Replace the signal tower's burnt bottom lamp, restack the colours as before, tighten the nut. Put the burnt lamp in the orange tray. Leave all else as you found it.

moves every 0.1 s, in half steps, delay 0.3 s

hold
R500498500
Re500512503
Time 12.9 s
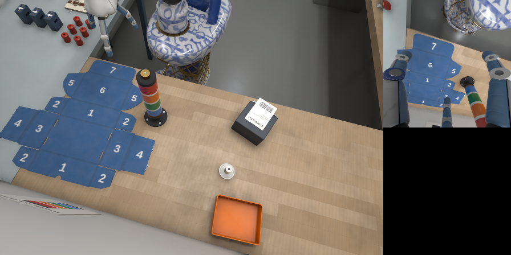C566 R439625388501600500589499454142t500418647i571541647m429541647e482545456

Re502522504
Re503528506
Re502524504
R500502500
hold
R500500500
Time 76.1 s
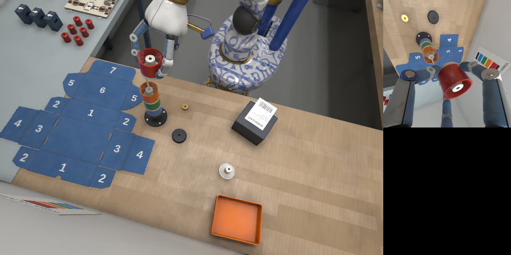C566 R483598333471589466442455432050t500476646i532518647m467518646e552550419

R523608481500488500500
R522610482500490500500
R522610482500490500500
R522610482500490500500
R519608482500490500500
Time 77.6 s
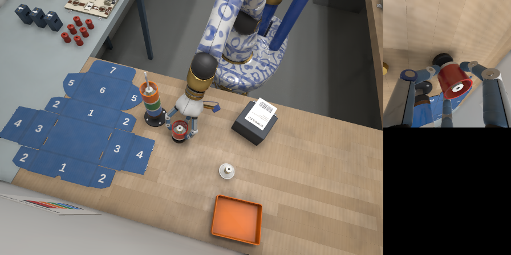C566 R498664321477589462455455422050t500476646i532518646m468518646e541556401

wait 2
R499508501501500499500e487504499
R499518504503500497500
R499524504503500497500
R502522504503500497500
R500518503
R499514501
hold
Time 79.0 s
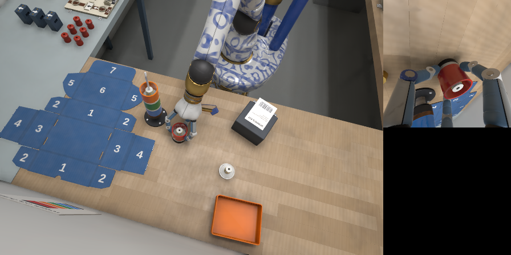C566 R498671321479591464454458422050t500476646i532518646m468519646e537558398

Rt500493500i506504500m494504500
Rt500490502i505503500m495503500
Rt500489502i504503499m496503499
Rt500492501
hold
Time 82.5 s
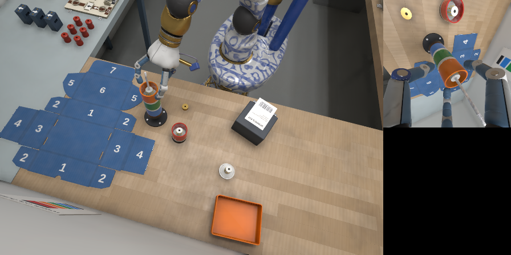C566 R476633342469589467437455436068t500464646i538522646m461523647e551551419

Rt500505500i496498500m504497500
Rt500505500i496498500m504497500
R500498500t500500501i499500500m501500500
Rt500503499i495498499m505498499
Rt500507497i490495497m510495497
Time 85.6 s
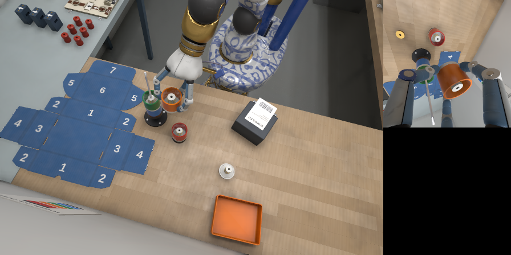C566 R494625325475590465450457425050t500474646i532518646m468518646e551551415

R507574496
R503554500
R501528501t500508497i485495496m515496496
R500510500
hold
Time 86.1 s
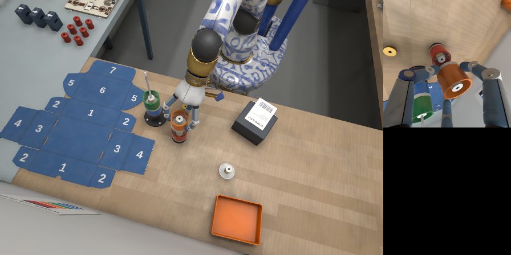C566 R498649321478590463455457422050t500474646i532518646m468518646e546553408

R500498500
R500500500
R501508501
R502518504501500499500
R502522504
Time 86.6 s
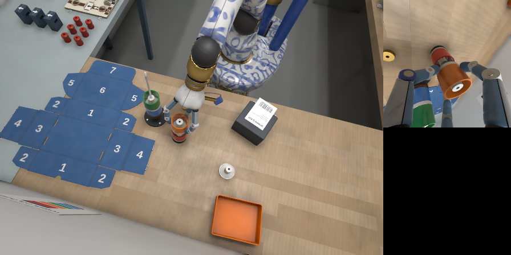C566 R498653321478590463455456422050t500475646i532518646m468519646e545554407

R501520501
R501516501
R501512501
hold
R500502500
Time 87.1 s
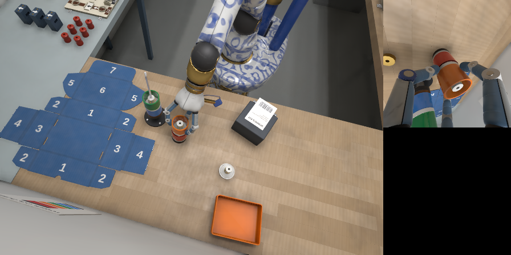C566 R499658322478590463454457422050t500475646i532518646m468519646e544554405

hold
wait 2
Rt500494500i506503501m494503501
Rt500495499i507504501m493504501
Ri507504501m493504501
Rt500493500i506504500m494504500
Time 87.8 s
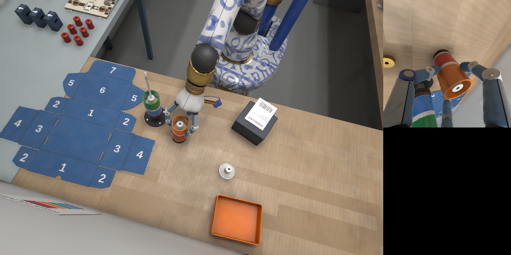C566 R499659322478590463454457422051t500475646i532519646m467519646e543554404

Rt500491502i505503500m495503500
Rt500490501i505503499m496503499
Rt500494501
Ri502501500
Rm499500500
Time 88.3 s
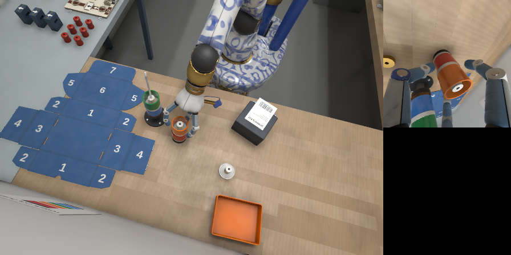C566 R499659322478590463454457422072t500463646i541524647m458524647e543554404

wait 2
R503476506500502500500
R507450512500504500500
R510428518499508501500
R505418524499512501500
R491420536499514501500
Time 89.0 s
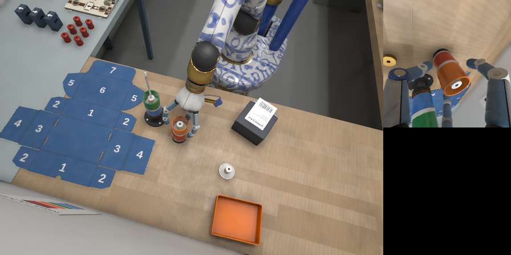C566 R499656323478590463454457422079t500459647i544525647m456525646e544554405

R473432549500514500500
R448452561500514500500
R430472569500516500500
R424492563499516501500
R432508549499514501500
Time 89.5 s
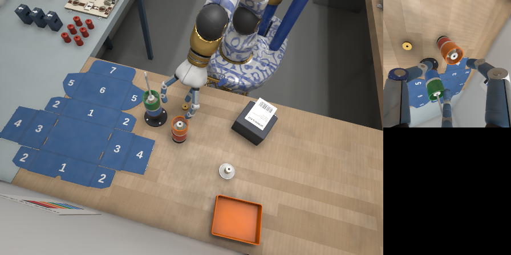C566 R496636332473590465446456429079t500459647i544525647m456525646e554550418

R448524526500510500500
R468530505500506500500
R486522498
R497508500501502501500
R500500500
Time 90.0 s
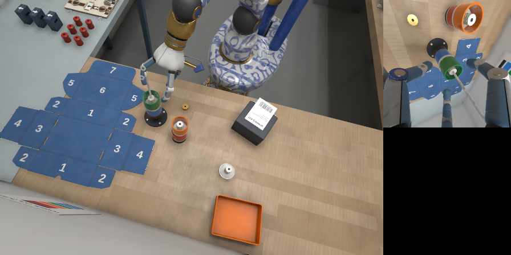C566 R479637344469589467438455436079t500459647i544525647m456525646e553550420

hold
R499502499t500503500i498499500m503499500
R496512496t500505500i496498500m505498500
R491524492t500505500m504498500
R488534486t500505500i496497500m504497500
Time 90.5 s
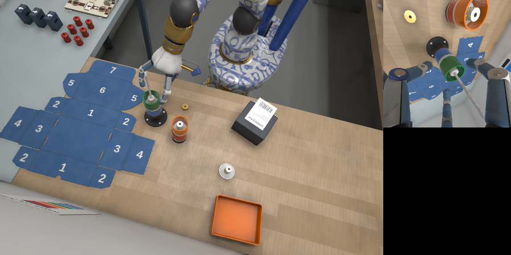C566 R478639344468589468437455436079t500459647i544525647m456525646e551551418

R487538485t500505500i496497500m504497500
R487534488t500505500i496497500m504497500
R491526492t500505500i495498500m504498500
R496514496t500505500i495498500m504498500
Rt500505500i495497500m504498500
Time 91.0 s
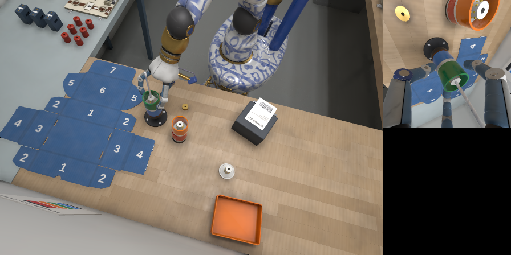C566 R476647341468589468437455436064t500467647i538522647m462522647e546552414

Rt500501500i495497500m504498500
Rt500499500i499499500m504498500
Rt500504499i496498499m504498499
Rt500509497i491496497m508495497
Rt500513496i485493496m513493496
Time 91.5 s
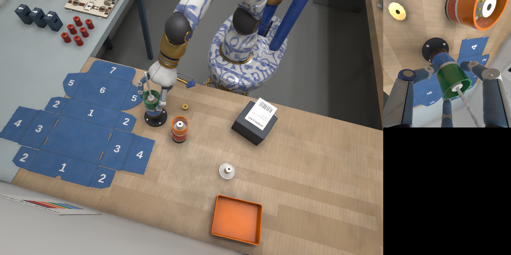C566 R475650340468589468437455436054t500472647i533519647m466519647e544553411

Rt500512496i485492496m514493496
Ri486492496
hold
hold
R499494499i486493496
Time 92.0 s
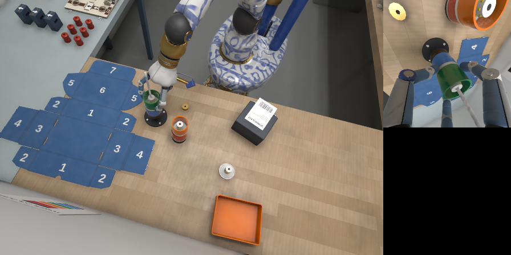C566 R475650340468589468437455436051t500474646i532518646m467518646e544553411

R499484499
R500462500
R500438500499500501500
R499420499
R499408499
R499402501
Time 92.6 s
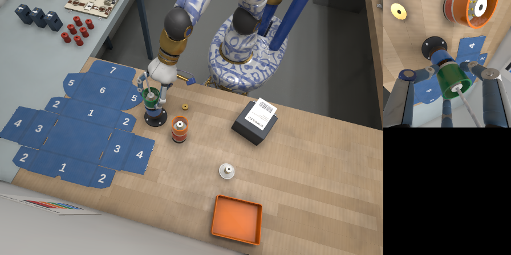C566 R475644340468589468437455436051t500474646i532518646m468518646e545552413

R499400501
R500400500
R500402500
R500408500
R501416499
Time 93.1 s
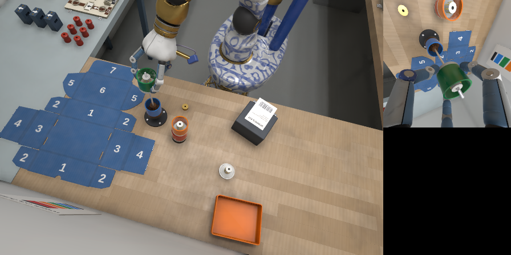C566 R475620340468589468438455436051t500474646i532518646m468518646e551551418

R511446488500498500500
R522482479500496500500
R539520468501490499500
R552550459501484499500
R559568451503482500500
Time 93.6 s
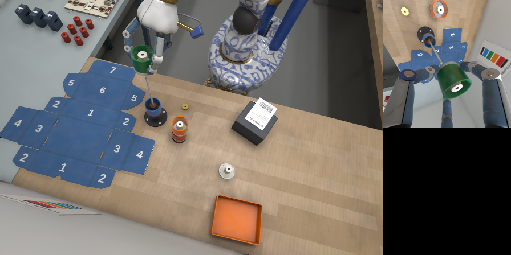C566 R477600339469589467439455436051t500474646i532518646m468518646e552550419

R562576451503482500500
R557582454501482499500
R547586462501482499500t500510496i485494496
R536588471501486499500
R526590481501490499500
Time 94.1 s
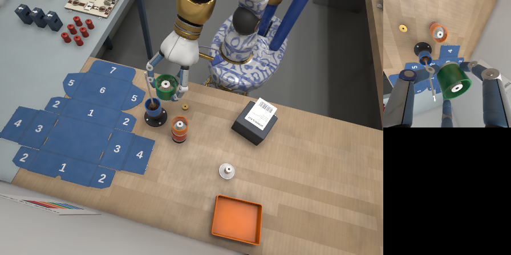C566 R491616327474590465448457426051t500474646i532518646m468518646e553551418

R515578490
R507560496
R503534500499498499500
hold
R500500500500500500500
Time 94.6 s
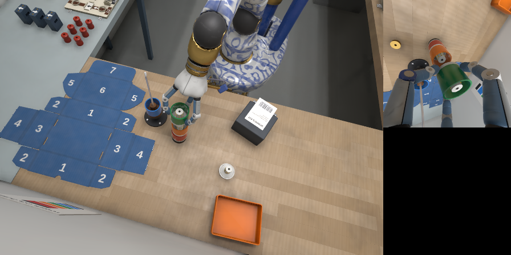C566 R499638321478591464455458422051t500474646i532519646m467518646e550552412

R500498500
hold
hold
R503506503
R504516504
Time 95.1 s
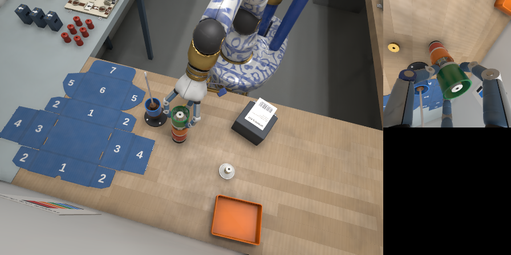C566 R499641321478591464455458421051t500474646i532519646m467518646e549552410

R503522506501500499500m515494496
R502522504
R500518503
R500514500
R500508500
hold
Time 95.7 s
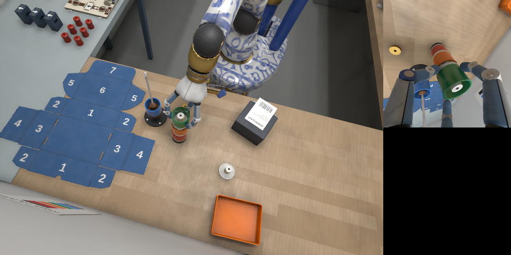C566 R499645322479591464455459421051t500474646i532519646m467519646e548552410

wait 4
R500502500
hold
hold
Rt500498499i499500499m501500499
Rt500495499i507504501m493504501
Ri507504501m493504501
Rt500494500i507504501m493504501
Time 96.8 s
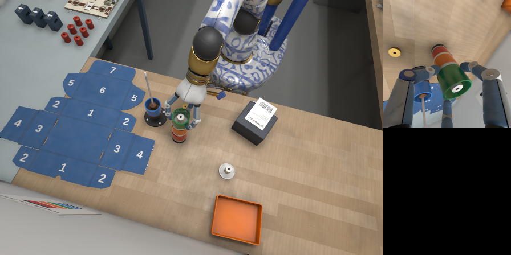C566 R499647322479591464455458421051t500475646i532519646m467519646e548553409

Rt500491501i506503500m494503500
Rt500491501i505502499m495503499
Rt500494501i504502499
hold
hold
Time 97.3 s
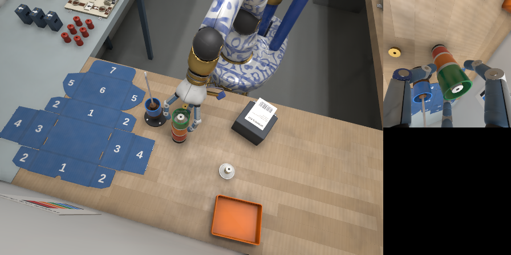C566 R499647322479591464455459421069t500466645i540524647m459524647e548553409

hold
R503480506500502500500
R506458511500504500500
R509436517499508501500
R506428520499510501500
R499434527500512500500
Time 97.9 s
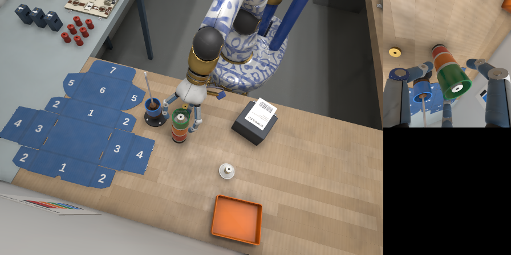C566 R500646323478591465454459421078t500461646i544526646m456526646e548552410

R488450533500512500500
R470480541500512500500
R455508548500512500500
R442530553500512500500
R435542554499512501500
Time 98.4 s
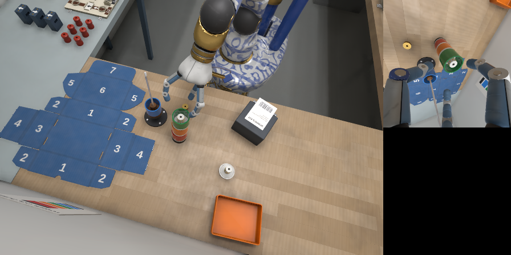C566 R500630329475591466448457426078t500461646i544526646m456526646e555550419

R436552547499512501500
R443558534499510501500
R458552516500508500500
R473540502500506500500
R489522498
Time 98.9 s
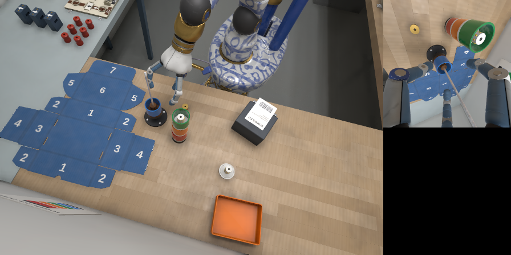C566 R485637342471590468440457433078t500461646i544526646m456526646e553550420

hold
hold
hold
R496512496t500502500i498498500m503498500
R490524490t500504500i496497500m505497500
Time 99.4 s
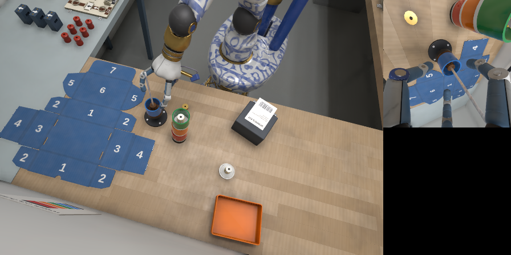C566 R478646344470590469437456435078t500461646i544526646m456526646e548551415

R487534488t500504500i496497500
R487538488t500504500i496498500m504497500
R490534488t500504500i496498500m504497500
R491524489t500504500i496498500m504498500e478508488
R496514496t500504500i496498500m504498500
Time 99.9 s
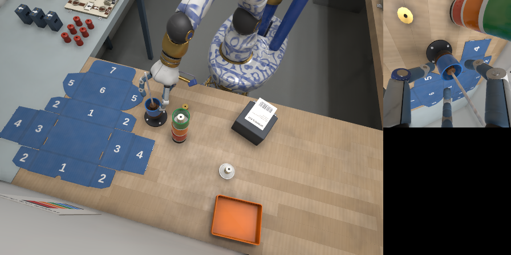C566 R476652342469590469437456435070t500464646i540523646m460523646e545552412

R497504500t500504500i496498500m504498500
Rt500504500i496497500m504498500
Rt500504500i496497500m504498500
Rt500504500i496497500m504498500
Rt500502499i497498499
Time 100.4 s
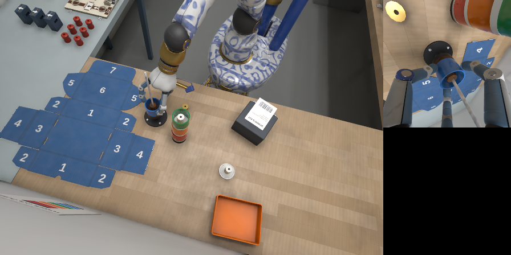C566 R475656340469590469437456436057t500471646i535520647m465520646e541554409

R500496500t500506498i491495498m508495498
R500476500t500510496i486492496m514492496
R500452500i486493496
R500426500m514493496
R500412500
R500404500
R500402500
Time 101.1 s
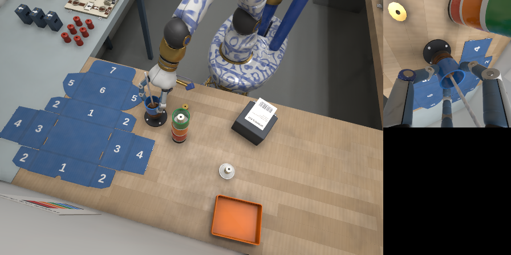C566 R475651340469590469437456436051t500474646i532518646m467518646e543553411

R500404500
R499404501500502500500
R499404501
R500406500
R500406500
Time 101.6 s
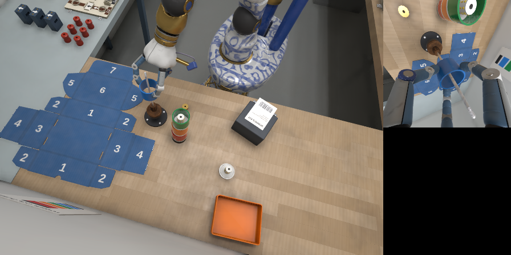C566 R475627340470590469437456435051t500474646i532518646m467518646e550551417

R501410499
R505432491500498500500
R511460480500494500500
R522500465500490500500
R531534452501486499500
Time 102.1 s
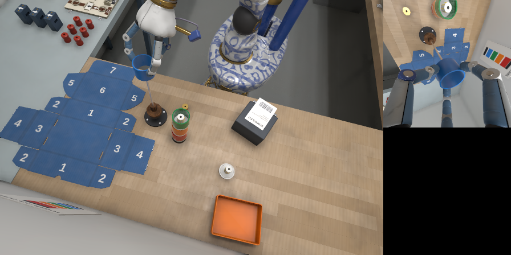C566 R475601340469590469437456436051t500474646i532518646m467518646e551551419

R539558441501484499500
R543570434501484499500
R549574431500484500500
R547574429500484500500
R549572431501484499500
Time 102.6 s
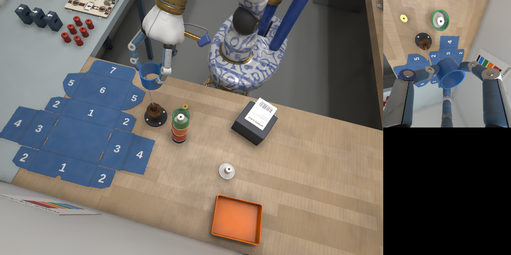C566 R482603330473590467443457430051t500474646i532518646m467518646e550551415

R547572429501484499500
R547572429500484500500
R547572432500484500500
R546574433499484499500
R545576435500486500500
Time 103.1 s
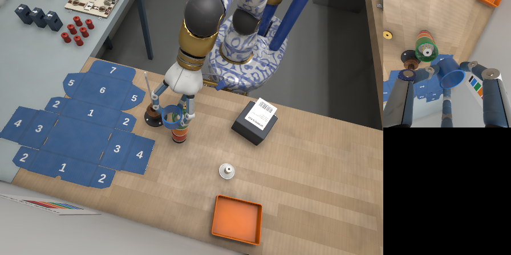C566 R495623312479591465454459422051t500474646i532518646m468518646e546554406

R538580442501486499500
R532584451501484499500i486495496
R523588464499488499500
R519590474499492499500
R511586486
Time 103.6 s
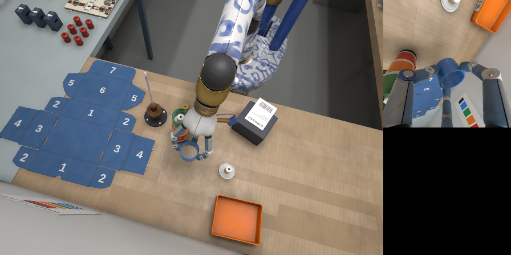C566 R507644295484592464464460415051t500474646i532518646m468518646e541560391

R504578493499498501500
R501556499
R501532501500500500500
R500512500
Ri487493496m515494496
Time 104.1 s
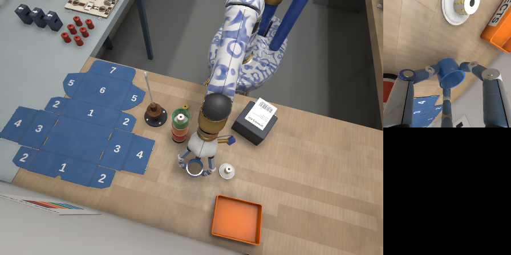C566 R511667288487592462470460413051t500474646i532519646m467518646e538567380

hold
hold
Rt500494500i507504501m493504501
Rt500495499i507505501
Rt500495499i506505501m492503501
